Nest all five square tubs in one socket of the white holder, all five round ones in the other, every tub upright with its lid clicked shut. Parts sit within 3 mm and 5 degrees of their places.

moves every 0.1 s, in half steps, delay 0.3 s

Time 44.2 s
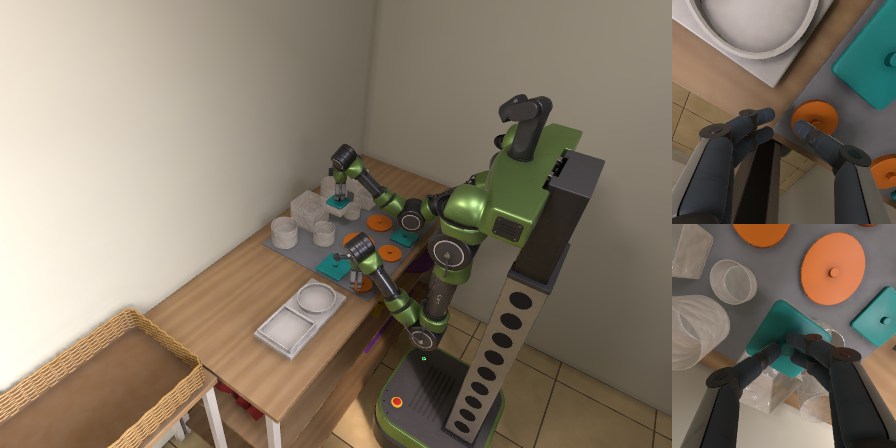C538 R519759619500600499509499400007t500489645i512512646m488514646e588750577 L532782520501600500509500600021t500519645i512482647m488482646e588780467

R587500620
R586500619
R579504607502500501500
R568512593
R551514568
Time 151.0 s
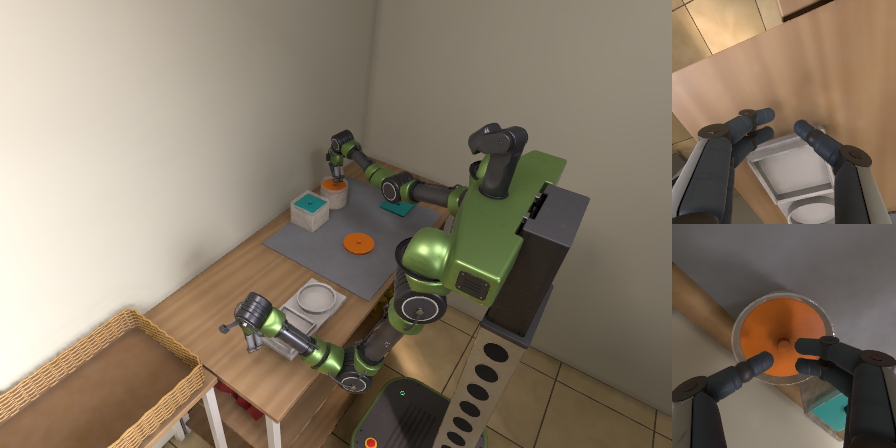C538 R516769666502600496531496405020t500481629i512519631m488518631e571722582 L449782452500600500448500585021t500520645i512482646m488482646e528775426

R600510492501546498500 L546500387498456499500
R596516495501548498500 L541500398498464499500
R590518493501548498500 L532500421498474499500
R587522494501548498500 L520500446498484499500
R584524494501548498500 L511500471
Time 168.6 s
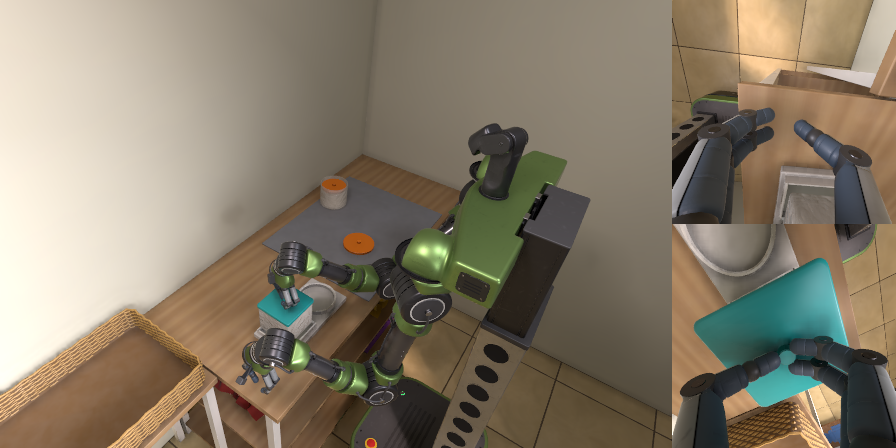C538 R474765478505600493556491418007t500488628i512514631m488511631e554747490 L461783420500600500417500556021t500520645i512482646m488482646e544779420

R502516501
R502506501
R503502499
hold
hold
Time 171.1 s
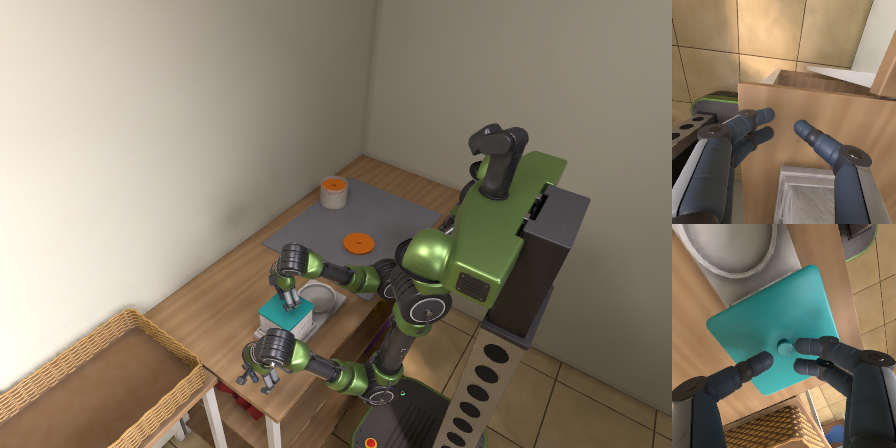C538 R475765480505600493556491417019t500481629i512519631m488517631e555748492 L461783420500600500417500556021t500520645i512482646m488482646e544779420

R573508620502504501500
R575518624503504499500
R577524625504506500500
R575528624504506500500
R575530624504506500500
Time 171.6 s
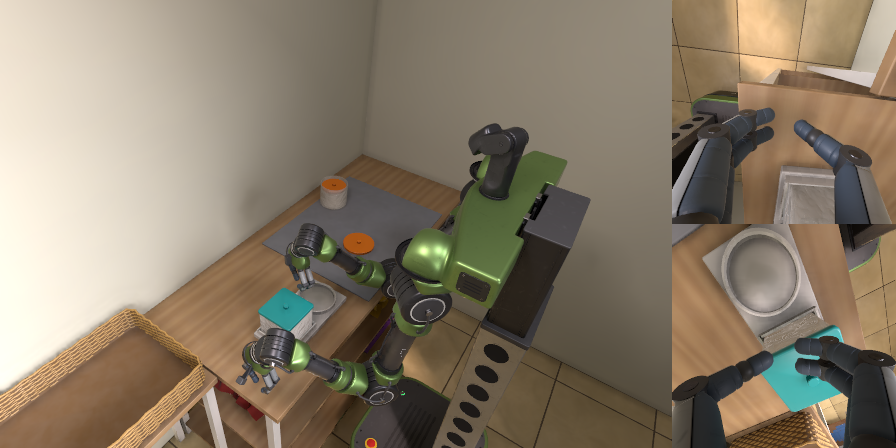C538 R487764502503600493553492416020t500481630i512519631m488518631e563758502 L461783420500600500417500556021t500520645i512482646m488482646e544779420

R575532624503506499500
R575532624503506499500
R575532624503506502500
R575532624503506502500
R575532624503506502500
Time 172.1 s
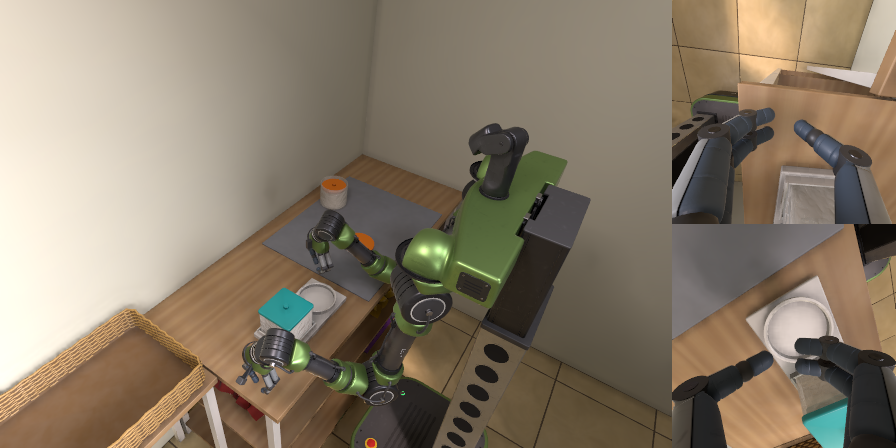C538 R501769525503600495550494414020t500481630i512519631m488518631e573766511 L461783420500600500417500556021t500520645i512482646m488482646e544779420

R575530624504506500500
R575530624504506500500
R575532624504506500500
R575532624503506502500
R575532624503506502500
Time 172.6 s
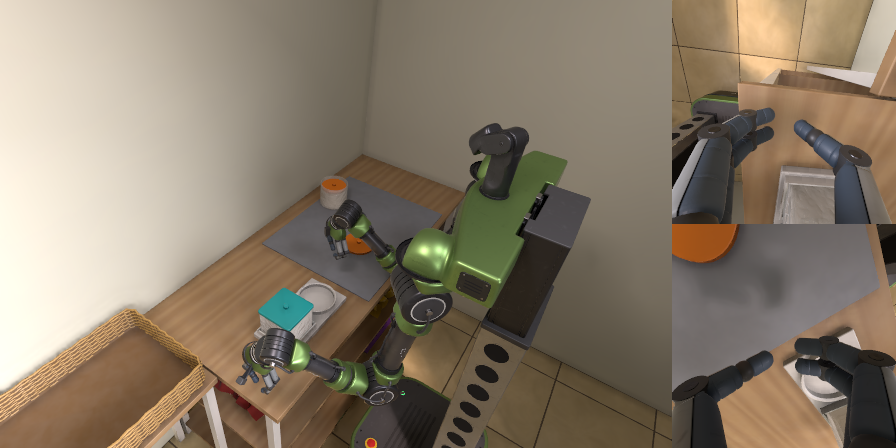C538 R516776551502600497547496412020t500481630i512519631m488518631e587773520 L461783420500600500417500556021t500520645i512482646m488482646e544779419

R575530624
R571532619503504502500
R567536611503504502500
R556540590
R540544563
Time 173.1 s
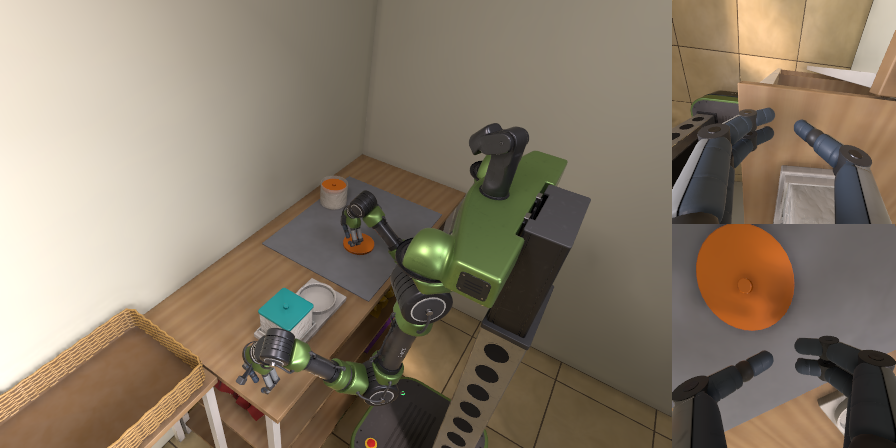C538 R531783577501600498543498410020t500481630i512519631m488518631e598776525 L461783420500600500417500556021t500520645i512482646m488482646e544779419

R524540537503502499500
R513534517
R506522506
hold
hold
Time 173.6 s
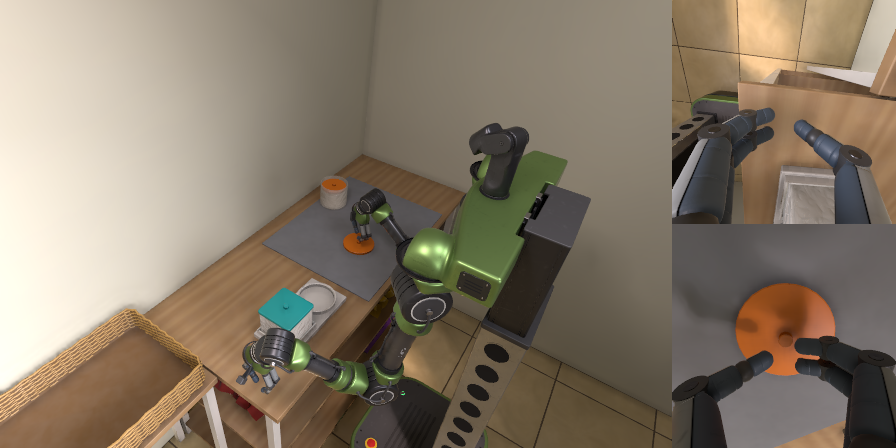C538 R540791592500600499542499409020t500481630i512519631m488518631e604777528 L461783420500600500417500556021t500520645i512482646m488482646e544779419

hold
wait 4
R494496487
R484490469500498500500
R468482439
R451474412500496500500
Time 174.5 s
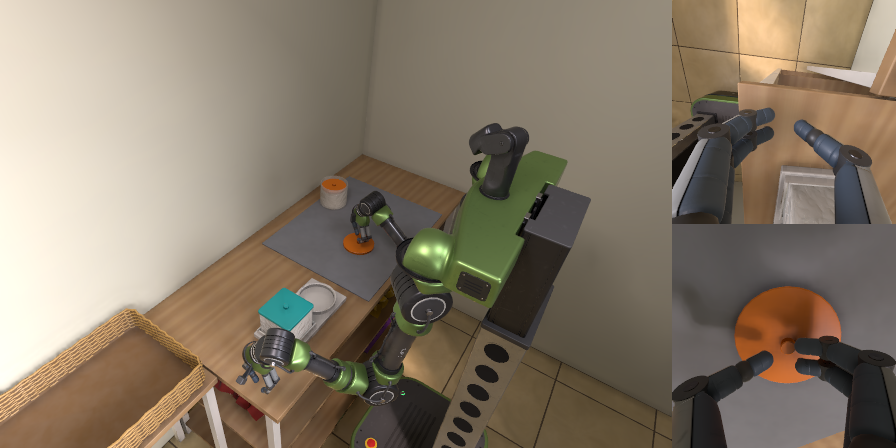C538 R540794593500600500541499409020t500481630i512519631m488518631e605777527 L461783420500600500417500556021t500520645i512482646m488482646e544779419

R438468392499494502500
R433464382499492502500
R431462378499492502500
R431462378500492500500
R431462378500492500500
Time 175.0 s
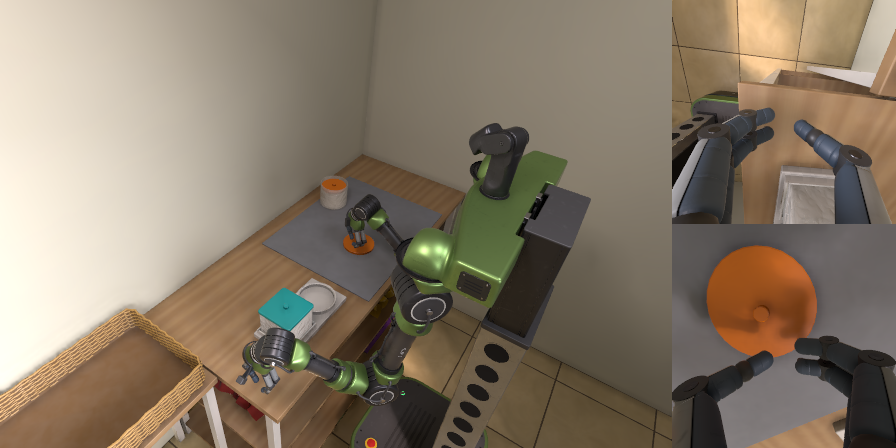C538 R533790580500600500543500410020t500481630i512519631m488518631e603777524 L461783420500600500417500556021t500520645i512482646m488482646e544779419

R429462377498490499500
R430462375497490501500
R430460375497490501500
R432462376499490502500
R432462376500490500500
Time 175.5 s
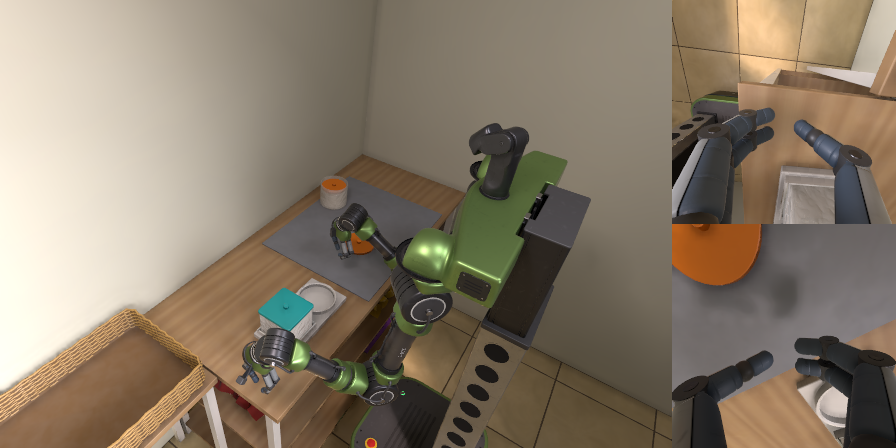C538 R518782555500600501549500413020t500481630i512519631m488518631e594776520 L461783420500600500417500556021t500520645i512482646m488482646e544779420

R432462376499490502500
R432460376497490501500
R431462378499490502500
R432462376500490500500
R432464376500490500500
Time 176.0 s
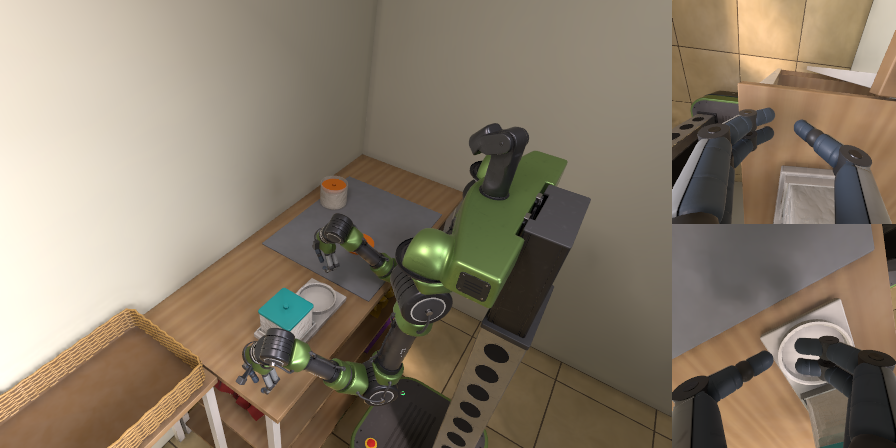C538 R503775529500600500555500416020t500481630i512519631m488518631e581771513 L461783420500600500417500556021t500520645i512482646m488482646e544779420

R432466376499490502500
R432472376499492502500
R431478378499492502500
R437488387
R445494401499496502500
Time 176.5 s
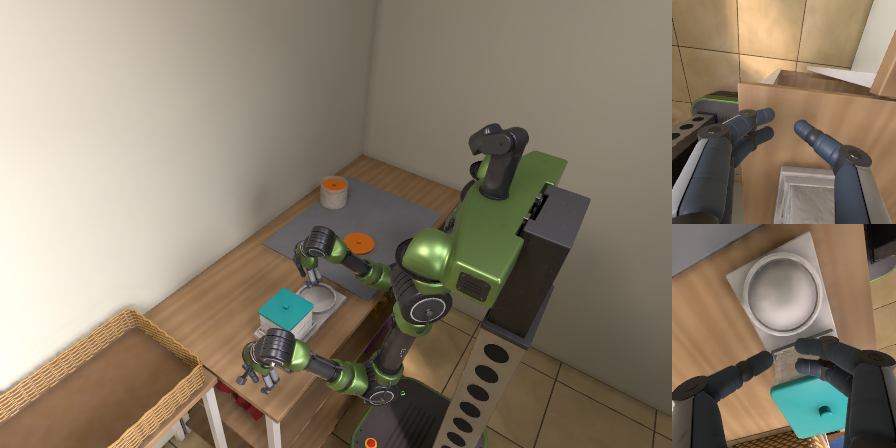C538 R486767501500600501561500421020t500481630i512519631m488518631e565760499 L461783420500600500417500556021t500520645i512482646m488482646e544779420

R462500429
R479502458499498502500
R493502481
hold
R501500498
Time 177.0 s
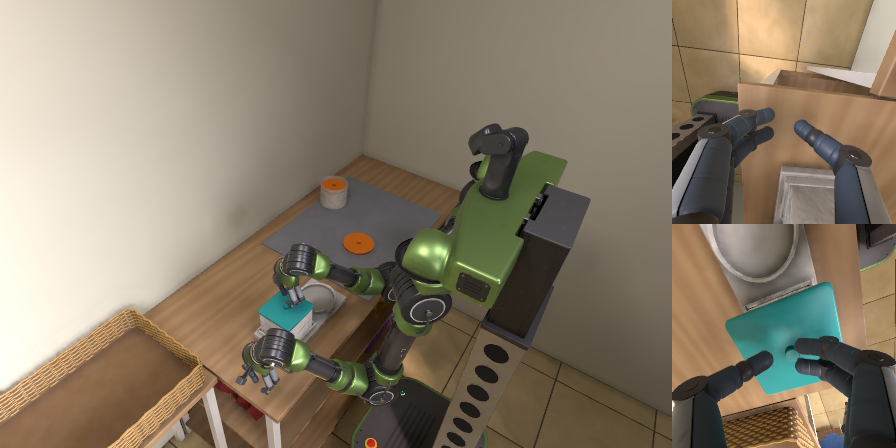C538 R475765481500600501564500423020t500481630i512519631m488518631e558751491 L461783420500600500417500556021t500520645i512482646m488482646e544779420

hold
hold
hold
hold
R505500503
R505504503498500499500
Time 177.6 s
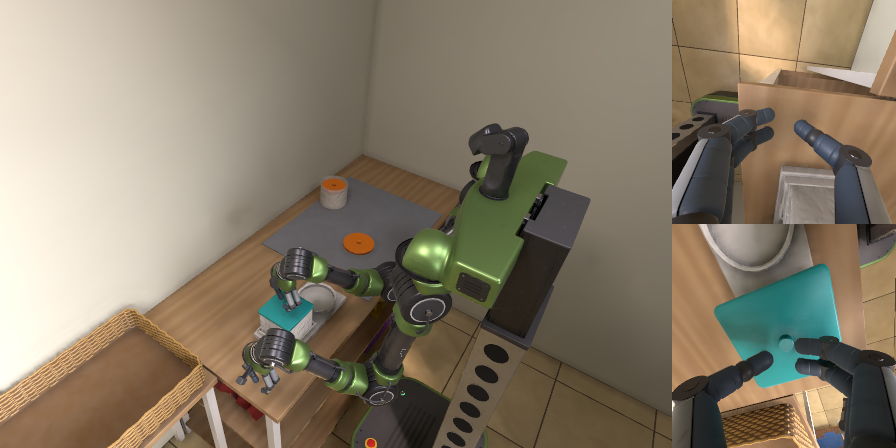C538 R473766479500600500564500423020t500481630i512519631m488518631e557750489 L461783420500600500417500556021t500520645i512482646m488482646e544779420

R505512503
R506518502
R506524502
R504526500
R503522499
R502518501
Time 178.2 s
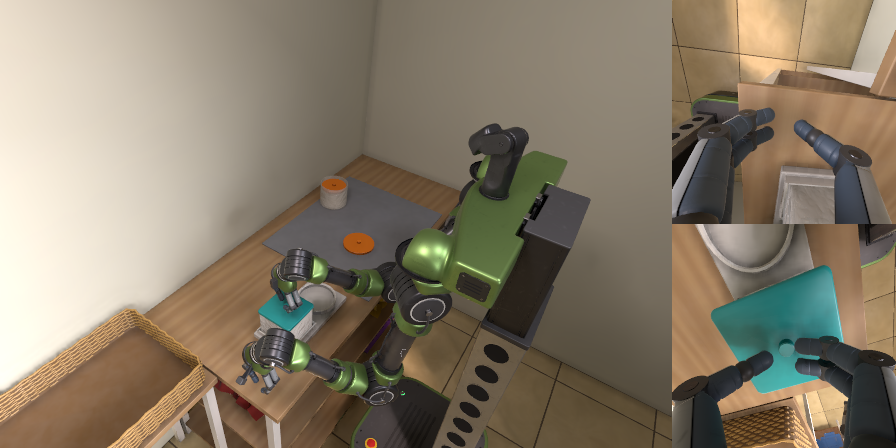C538 R474768479500600500564500423020t500481630i512519631m488518631e558751490 L461783420500600500417500556021t500520645i512482646m488482646e544779420

hold
hold
hold
Rt500503501i500495500m500496500
Rt500504501m500495500
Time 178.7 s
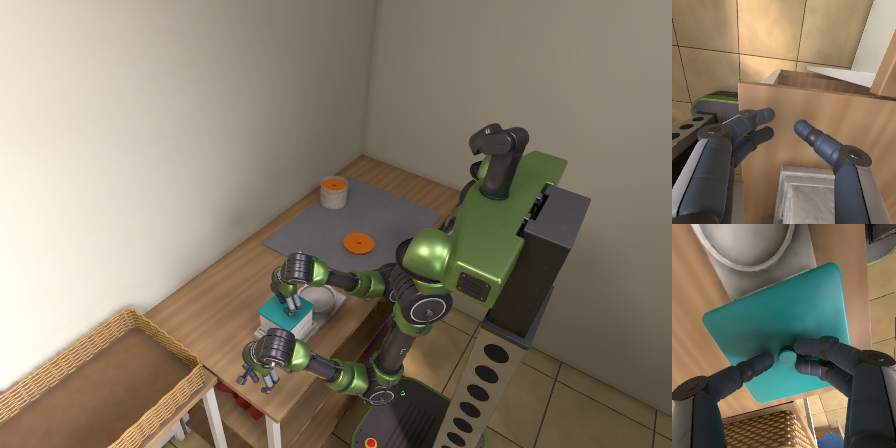C538 R474771479500600500564500423019t500482629i512519631m488518631e559752490 L461783420500600500417500556021t500520645i512482646m488482646e544779420

Ri500495500m500495500
Rt500504501i500499500m500499500
Rt500504501m500501500
Rt500504501
Rt500504500
Rt500499500i500498499m500499499
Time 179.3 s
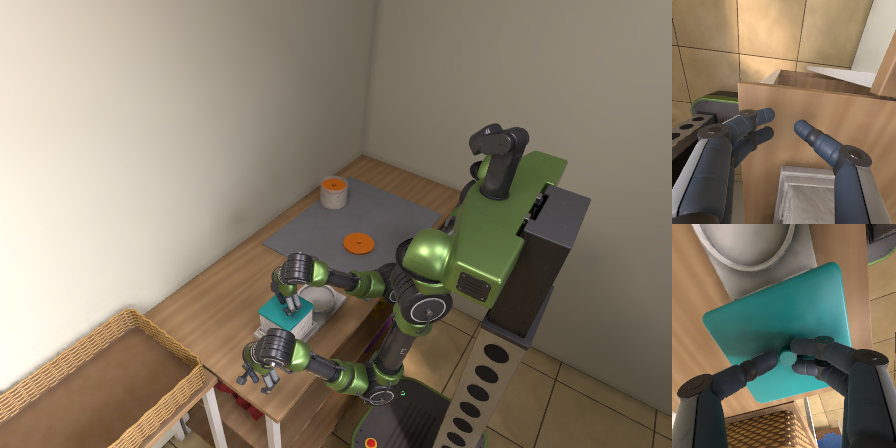C538 R474771479500600500564500423012t500486629i512515631m488515631e559752490 L461783420500600500417500556021t500520645i512482646m488482646e544779420

Rt500501499i500496498m500496498
Rt500504497i500494497m500494497
Rt500506497i500494497
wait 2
R504500500t500506497i500494497m500495498
R504494500
R503480499
R503466499
R503452499
R503450499
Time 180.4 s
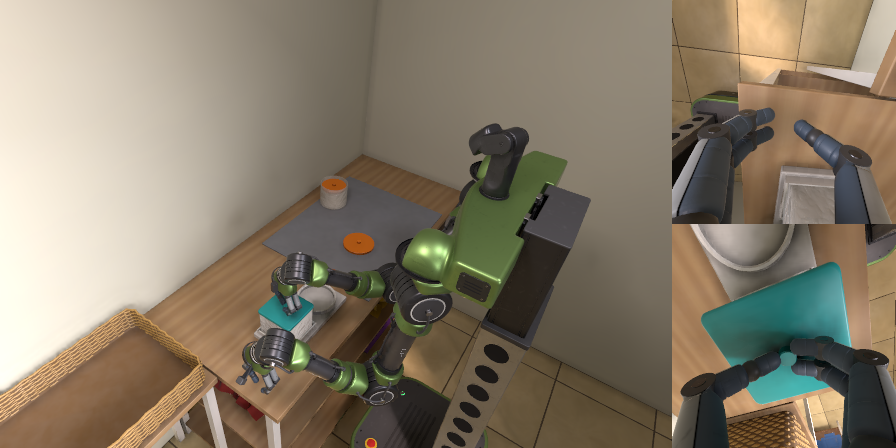C538 R474771479500600500564499423009t500488628i512514630m488514630e559752490 L461783420500600500417500556021t500520645i512482646m488482646e544779420

R503454499
R501464498
hold
R503488499
hold
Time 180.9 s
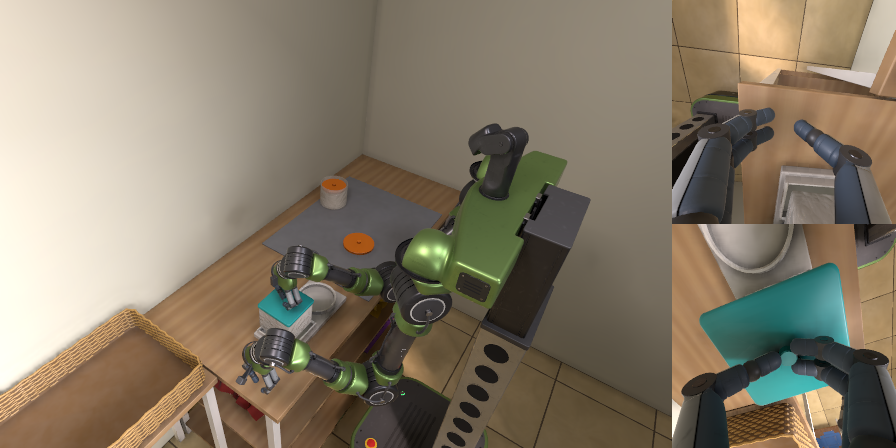C538 R474764479500600500564500423008t500489628i512515631m488514630e557750490 L461783420500600500417500556021t500520645i512482646m488482646e544779420

hold
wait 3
R502496501498500499500
R502498501495500497500
R502502501493502496500
R503508502493502496500
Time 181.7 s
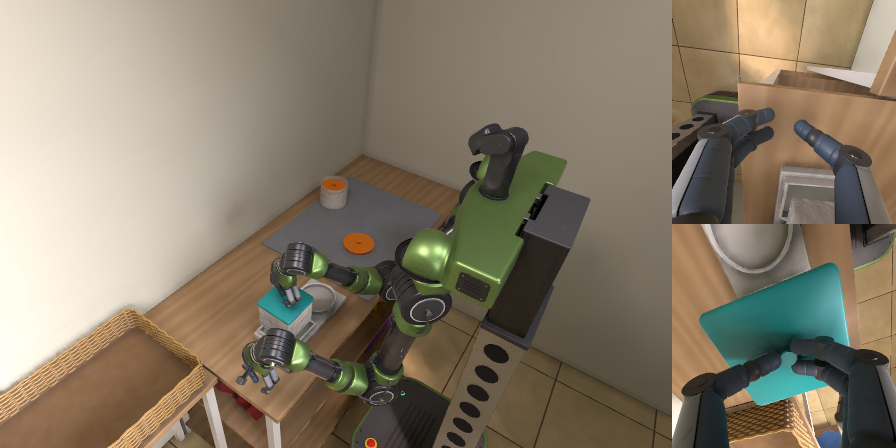C538 R474762479500600500564499423008t500489628i512515631m488514630e556749489 L461783420500600500417500556021t500520645i512482646m488482646e544779420

R503516502
R504526500
R503532499
R503534499
R504530500
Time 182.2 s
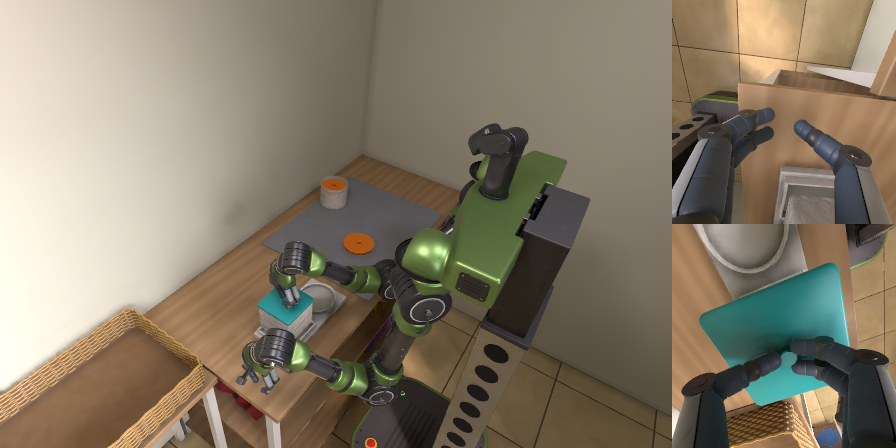C538 R474764479503600496563495423008t500489628i512515631m488514631e555748490 L461783420500600500417500556021t500520645i512482646m488482646e544779420

R504524500
R503516502t500505498i500493497m500494497
R502508501
hold
hold
